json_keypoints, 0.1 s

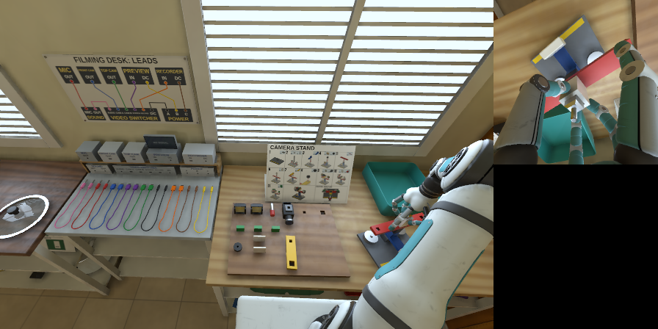R 498 -416 975, -2 1 -100, 96 29 -1, 36, tips 0 -28 145, 89 -29 144, 14 21 145, -14 21 145, -90 -29 144. Base. Camera 24 187 1720, 70 3 -71, 4 -100 0
{"arm": {"points": [500.5, -417.0, 1094.7, 471.5, -424.3, 975.1, 525.4, -407.7, 974.3], "thumb": [0.0, -27.9, 145.4], "index": [89.2, -29.3, 144.4], "middle": [14.0, 21.1, 145.4], "ring": [-14.1, 21.1, 145.5], "little": [-90.0, -29.3, 144.5]}, "base": [0.0, 0.0, 0.000]}

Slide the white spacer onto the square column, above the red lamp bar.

{"arm": {"points": [500.6, -418.0, 1114.0, 467.3, -426.7, 994.4, 530.0, -407.4, 993.6], "thumb": [0.0, -31.5, 145.6], "index": [91.0, -29.8, 143.7], "middle": [17.5, 24.7, 145.3], "ring": [-17.5, 24.7, 145.4], "little": [-91.8, -29.8, 143.8]}}
